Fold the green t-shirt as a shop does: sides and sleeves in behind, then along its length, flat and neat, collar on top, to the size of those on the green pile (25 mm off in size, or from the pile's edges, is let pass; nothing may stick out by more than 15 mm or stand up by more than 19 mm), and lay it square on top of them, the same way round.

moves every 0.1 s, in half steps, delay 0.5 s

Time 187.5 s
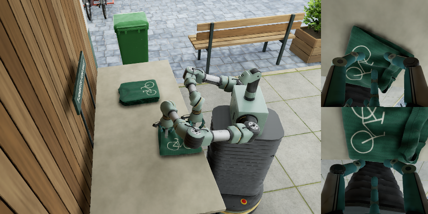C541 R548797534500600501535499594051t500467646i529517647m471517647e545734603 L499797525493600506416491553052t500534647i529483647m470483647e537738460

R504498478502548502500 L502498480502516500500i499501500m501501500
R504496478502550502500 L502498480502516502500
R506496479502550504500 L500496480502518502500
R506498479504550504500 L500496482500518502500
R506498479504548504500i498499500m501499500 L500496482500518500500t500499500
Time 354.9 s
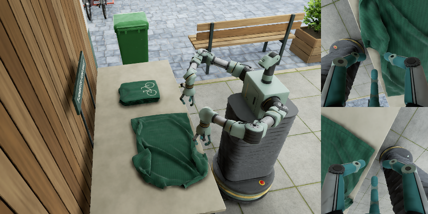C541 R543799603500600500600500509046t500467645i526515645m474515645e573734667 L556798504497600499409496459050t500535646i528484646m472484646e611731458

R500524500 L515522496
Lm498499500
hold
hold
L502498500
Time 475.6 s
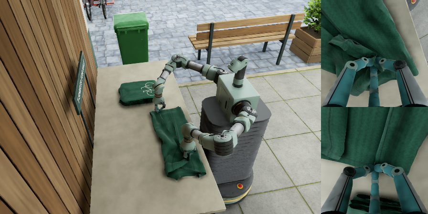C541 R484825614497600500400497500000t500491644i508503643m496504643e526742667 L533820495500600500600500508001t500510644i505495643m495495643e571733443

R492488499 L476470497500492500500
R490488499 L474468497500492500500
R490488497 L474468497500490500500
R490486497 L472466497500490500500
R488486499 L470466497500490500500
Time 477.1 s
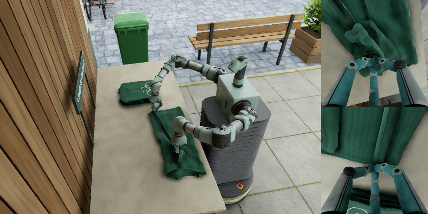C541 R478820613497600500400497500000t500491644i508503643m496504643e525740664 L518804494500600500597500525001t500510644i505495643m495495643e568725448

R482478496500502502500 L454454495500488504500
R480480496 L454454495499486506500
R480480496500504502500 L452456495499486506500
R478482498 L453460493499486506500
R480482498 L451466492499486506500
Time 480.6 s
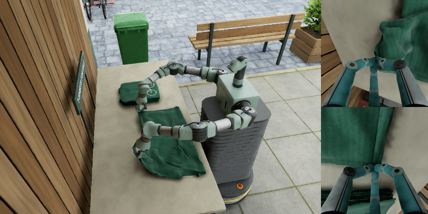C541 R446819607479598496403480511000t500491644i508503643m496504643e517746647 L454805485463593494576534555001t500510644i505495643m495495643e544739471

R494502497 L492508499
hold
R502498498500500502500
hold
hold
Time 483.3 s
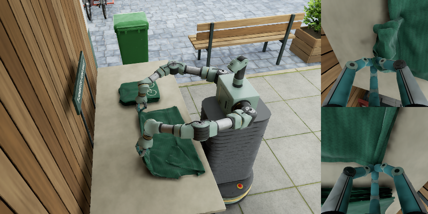C541 R447818608480598497402481510000t500491644i508503643m497504642e517745648 L460801486469595495579529555000t500510644i505495643m495495643e546735469

R520486504501496494500 L551470510502504486500
R520486504 L551474510502506486500
R520488504501498494500 L549478508502506484500
R520490504503498494500 L549484508502506486500
R520494504503498494500 L547490507502506486500e508484499
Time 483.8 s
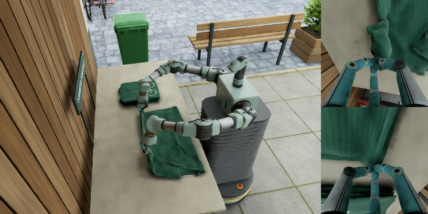C541 R450815609483599497402484508000t500491644i508503643m497504642e518742649 L469796487477597496582521553000t500510644i505495643m495495643e549729467

R520498504501496494500 L545498507501508488500
R520502504501496494500 L543508507501510490500
R520506504501496494500 L542518507501512492500
R518508502503496494500 L540524506501512492500
R518510502503496494500 L538530504501512492500
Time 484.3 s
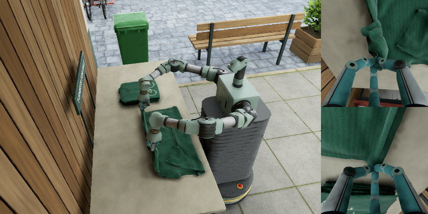C541 R453813609487599498401487506000t500491644i508503643m497504642e519741650 L478791489487599498586513550000t500510644i505495643m495495643e553725465

R518512502501496494500 L538536504501512492500
R518512502501498494500 L538538504501512494500
R518514504501498494500 L538540504501512494500
R518512504t500520487 L538540504501512494500
R516512504500496496500 L536538506501510494500
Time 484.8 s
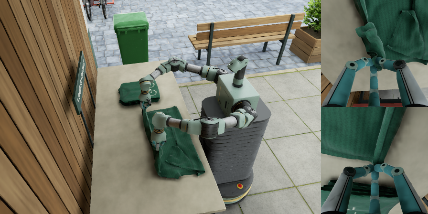C541 R457814610491600498400491504000t500491644i508503643m497504642e519740651 L487793490493600499589507544000t500510644i505495643m495495643e555723462

R516512504500498496500 L536536506501510494500
R516512504500498496500 L536532504500512496500
R516512504 L536532504500512498500
R516510504 L534530504500512500500
R516510504500500498500 L534530504500510500500
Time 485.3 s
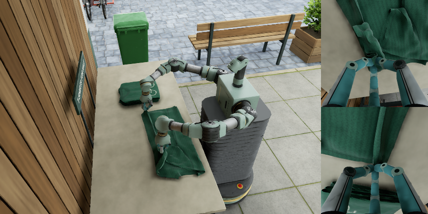C541 R460817611495600499400495502000t500491644i508503643m497504642e519741652 L494801491498600500593502537000t500510644i505495643m495495643e557726459

R514510504 L532528506500510500500
R514510502500500496500 L532526506500510500500
R514508502 L530526505500510500500
R514508502 L530526503500510500500
R512508501 L528524503500510500500
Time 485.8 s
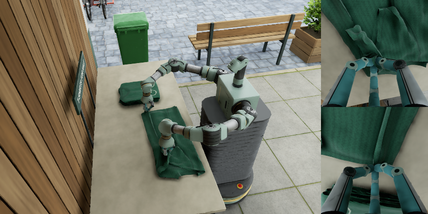C541 R462820611497600499400497500000t500491644i508503643m497504642e519743653 L500808492500600500596500530000t500510644i505495643m495495643e558729456

R512508501 L526522503500508500500
R512506503502500498500 L524522503500508500500
R510506503 L524520503500506500500
R510504503 L520518502500506500500
R508504501 L514512502
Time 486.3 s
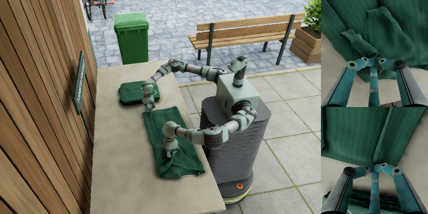C541 R465822612499600499400499500000t500491644i508503643m497504642e519744654 L506814493500600500597500523000t500510644i505495643m495495643e560732453

hold
hold
hold
L504498500
hold
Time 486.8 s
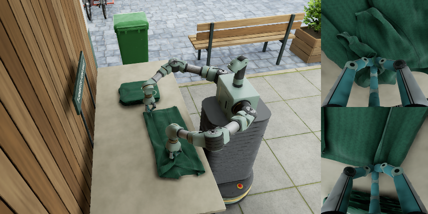C541 R466824612500600500400500500000t500491644i508503643m497504642e520744654 L510819493500600500598500518000t500510644i505495643m495495643e561734451

hold
R504496500 L506498503
R508498501 L508500505
R510498503 L511502507
R512498503 L513504508
R514498504 L515506508
R516498504 L515506508
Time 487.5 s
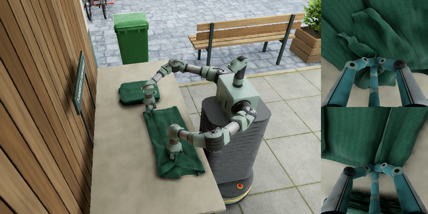C541 R467825612500600500400500500000t500491644i508503643m497504642e520744655 L511820493500600500599500517000t500510644i505495643m495495643e561734451

R515500506 L517506510
R517500506 L517508510
R518500504 L517508510
R516500504 L517508510
R516500504 L517506510
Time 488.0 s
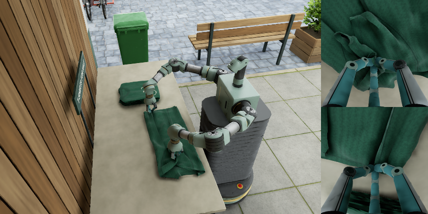C541 R468825613500600500400500500000t500491644i508503643m497504642e520744656 L513821494500600500599500517000t500510644i505495643m495495643e561735451

R514500504 L515506510
R514498504 L513504508
R512498503 L511504507
hold
L506500503
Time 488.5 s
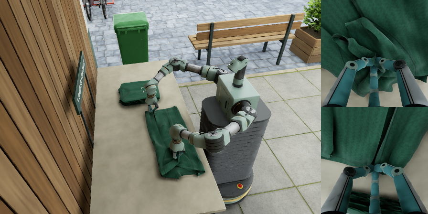C541 R471825613500600501400500500000t500491644i508503643m497504642e521744658 L516823496500600500599500517000t500510644i505495643m495495643e561736450

hold
hold
hold
hold
R498498500
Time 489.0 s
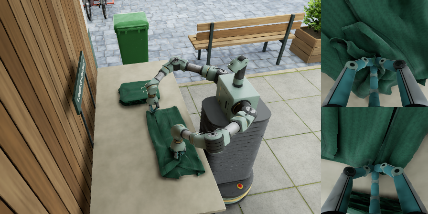C541 R473825614500600500400500500000t500491644i508503643m497504642e522744660 L517824498500600500599500517000t500510644i505495643m495495643e561736450

R492498499 L504500500
R486500496
R482500496
R482500496 L502498500
R484498496i474486479 L502498500t500478486i476516479
Rt500515492i480490486m516489487 L504498500t500484491i482513486m518512486
Rt500501499i496499497m500498498 L506500501t500497498i498504497m502503497
R500498500t500492503i507505503m489505504 Lt500507502i510497503m491497503
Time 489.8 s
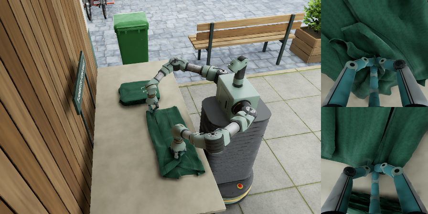C541 R471826614500600500400500501000t500491644i508503643m497504642e521744659 L518824498500600500599500517000t500510644i505495643m495495643e561736450

Rt500490503i508506503m487505504 L508500501t500508502i512496503m489496503
Rt500486502i513509503m483508504 Lt500512502i516493504m484493504
R502496500t500494501i506504502m492504502 L508498501t500506501i509496502
Rt500493500i508505501m493504501 L506498501t500507500i511494501m491495501
Rm496502500 L506498501t500503500i507496500m498498500
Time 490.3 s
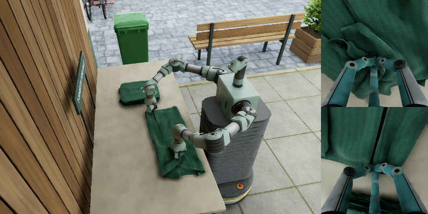C541 R469826613500600500400500500000t500490644i508503644m496504643e520745657 L518824498500600500599500517002t500511645i505495643m494495643e561737450

Ri504502500 L506498501t500506500i510494500m497498500
R502496500 L506500503
L506500503t500505500i507495500m496498500
L508500503
R502494500 L516498502
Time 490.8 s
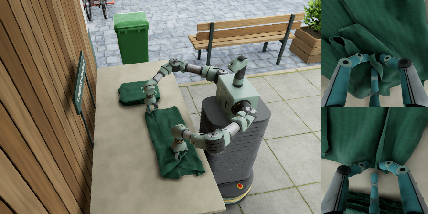C541 R468826613500600500400500500030t500476647i520511647m480512647e520745657 L519825498500600500599500517033t500524647i522488647m478487647e562737450

R502490500 L526498503i501499500
R502486500 L532498506i499501500
R504484500 L534498506t500498500i501500500m502501500
R504484500 L534498506t500495499i495503499m506504498
R504482500 L534496506t500492497i491506497m511506496
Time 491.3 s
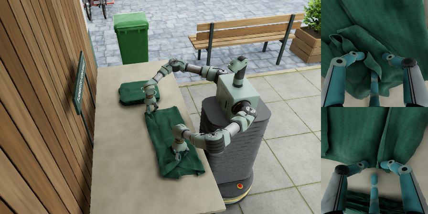C541 R468826613500600500400500500036t500474647i522513647m478513647e520745657 L520825498500600500599500517047t500530647i531482646m475485647e562737449

R502482500 L534496506t500493497i490506497m509506496
R502480500t500499500 L534498506t500496499i495503499m504503499
R504480500 L534498506t500500501i500500501m500500501
R504478500 L532496506t500508502i504498502m490494503
R504476500 L526490505t500508502i503498502
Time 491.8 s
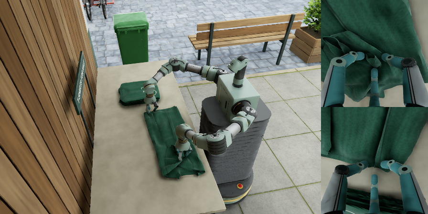C541 R468823613500600501400500500036t500474647i522513647m478513647e521744657 L525825499500600500599500517042t500527646i529483646m477487646e564737448

R504472500i501501500m499501500 L518484504i503498502
R504472500 L512478501t500503501i502499501m496498501
R504470500t500498500i503502500m498502500 L510472501t500502500
R504470500498510500500i502501500m498501500 L508468501
R504468500498520500500t500496500i503502500m497502500 L508464503t500501500m499499500
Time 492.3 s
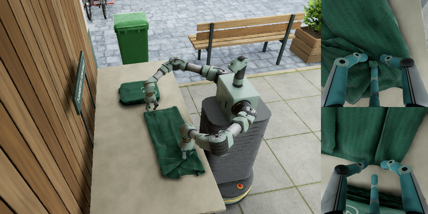C541 R469820613500600501400500500036t500473647i522513647m477513647e521742657 L532825500500600500599500517036t500526646i524486645m479488645e566737446

R506466499500528500500m497501500 L506462501
R506466499500534500500t500496500i503502500m497502500 L506460501t500502500i502499500m497499500
R508464497500536500500t500497500i503502500m497502500 L502458500500490500500m498499500
R509464495500538500500t500497500i503502500m497502500 L502456500500478500500t500504500i504498500m497498500
R511462495500538500500t500497500i503502500m497502500 L498454498500466500500e510474501
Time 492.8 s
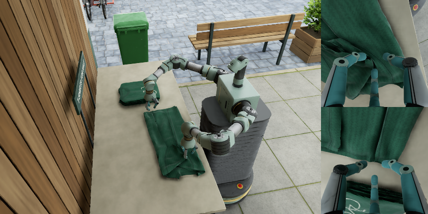C541 R469815613500600500400500503041t500472647i525514647m476514647e522739658 L534820500500600500599500517045t500531646i527485647m474485647e568734445

R513462493500540500500t500497500i503502500m497502500 L498452496500462500500t500504500i503498500m497498500
R513460493500540500500t500496500i504502500m497502500 L497452492500458500500m497499500
R513460491500540500500m497501500 L495450489500458500500t500503500i503498500m496498500
R515460492500538500500t500496500i503502500m497502500 L492450485500456500500t500503500
R515458490500538500500t500497500i503501500m497502500 L490448483500456500500t500503500i504498500m497498500
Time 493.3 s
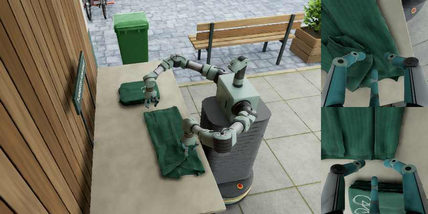C541 R470809613500600500403500525051t500466647i529517647m471517647e523735658 L534813500500600500597500523052t500534647i529483647m471483647e570730445

R515458488500536500500t500496500i503502500m496502500 L486448480500456500500t500503500
R517460488500536500500t500497500i503502500 L484448480500456500500t500503500i503498500m497498500
R517460488500536500500t500496500i503502500m496502500 L483448476500456500500t500503500i503498500m497498500
R517460488500536500500i503502500e505474491 L479448473500456500500t500504500i503498500m497498500
R517460488500534500500t500497500i503502500m497502500 L477450471500456500500i503498500m497498500
